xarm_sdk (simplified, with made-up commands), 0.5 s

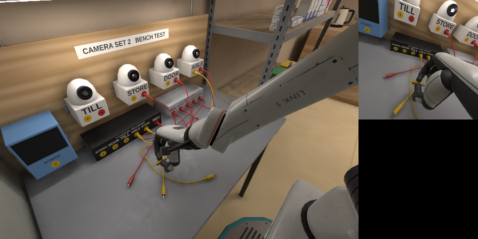R 543 184 858, 13 24 -96, 95 -30 6, 0, tips 24 52 154, 27 77 157, 9 64 89, -14 61 79, -32 60 72. Base. Camera 240 401 1344, 55 -55 -63, -71 -71 0
arm.set_servo_cartesian([542.8, 184.2, 857.6, 176.6, -15.4, 73.7])
arm.set_gripper_position(0)
arm.move_thumb(23.9, 52.1, 154.4)
arm.move_index(26.7, 77.5, 156.5)
arm.move_middle(9.4, 64.4, 88.6)
arm.move_ring(-14.1, 61.0, 79.1)
arm.move_little(-31.9, 60.1, 71.9)
base.move(0.0, 0.0, 0.0)

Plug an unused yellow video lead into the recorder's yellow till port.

arm.set_servo_cartesian([556.3, 205.1, 853.7, 175.6, -16.0, 64.0])
arm.set_gripper_position(3)
arm.move_thumb(29.0, 78.0, 139.5)
arm.move_index(31.2, 53.3, 140.3)
arm.move_middle(9.4, 64.4, 88.7)
arm.move_ring(-14.3, 61.1, 79.0)
arm.move_little(-31.4, 60.0, 72.0)
